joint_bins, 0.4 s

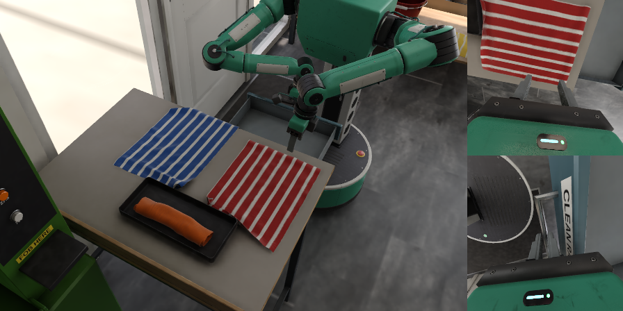R joints 70 20 -112 139 -134 92 27, 280 -48 718, 19 1 -98, 97 12 19, 12. L joints 123 25 -127 83 -58 68 -40, 687 159 989, 10 -8 -99, -99 -12 -9, 56. Torso joints 537. Base. Camera 1532 536 1941, -54 -39 -75, -59 81 0

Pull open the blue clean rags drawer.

124 126 128 131 131 131 132 0 128 128 128 128 128 128 128 130 128 128 128 128
